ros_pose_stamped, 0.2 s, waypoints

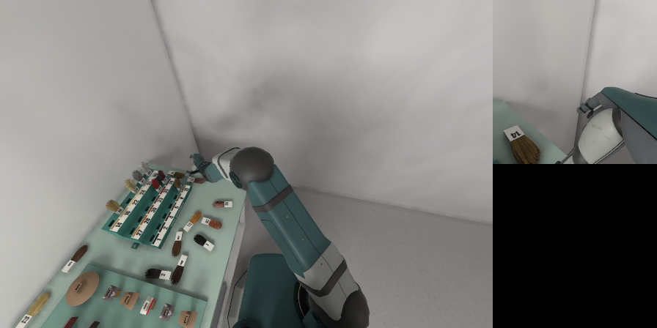R 476 600 47, -1 65 -76, 91 32 26, 71, tips 15 -11 123, 15 105 124, 6 43 74. Base. Head 13 50. Camera 15 191 715, 63 15 -77, 23 -97 0
pose: {position: {x: 0.4761, y: 0.6000, z: 0.0466}, orientation: {x: -0.509, y: -0.788, z: -0.288, w: 0.193}}
gripper: {position: 0.0706}
thumb: {thumb_x: 0.0154, thumb_y: -0.0114, thumb_z: 0.1232}
index: {index_x: 0.0153, index_y: 0.1052, index_z: 0.1239}
middle: {middle_x: 0.0062, middle_y: 0.0433, middle_z: 0.0740}
base: {forward: 0.0000, left: 0.0000, turn_left: 0.000}
head: {pan: 0.233, tilt: 0.873}

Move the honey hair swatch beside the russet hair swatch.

pose: {position: {x: 0.4697, y: 0.6113, z: 0.0463}, orientation: {x: -0.455, y: -0.849, z: -0.239, w: 0.122}}
gripper: {position: 0.0711}
thumb: {thumb_x: 0.0155, thumb_y: -0.0111, thumb_z: 0.1235}
index: {index_x: 0.0154, index_y: 0.1051, index_z: 0.1241}
middle: {middle_x: 0.0066, middle_y: 0.0440, middle_z: 0.0737}
